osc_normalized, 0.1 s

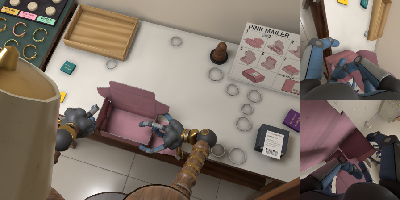R 522 -74 848, 1 90 -44, 1 44 90, 6, tips 0 34 121, 79 -2 179, 0 60 179, -88 1 178. L 492 196 943, 68 7 -73, 48 72 51, 0, tips 0 -34 122, 58 0 179, 0 -35 179, -35 0 179. Base. Camera 54 -245 2301, 39 13 -91, 30 -95 -1

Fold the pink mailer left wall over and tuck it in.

[0.000, 0.000, 0.000, 0.000, 0.000, 0.000, 0.94, 0.000, 0.000, 0.000, 0.000, 0.000, 0.000, 0.000, 0.000, 0.000, 0.000, 0.000, 0.000, 0.016, -0.065, -0.008, -0.053, 0.093, -0.031, 1.00, 0.000, 0.000, 0.000, 0.000, 0.000, 0.000, -0.006, -0.001, 0.003, 0.000, 0.000, 0.000, 0.000, 0.000, 0.000]
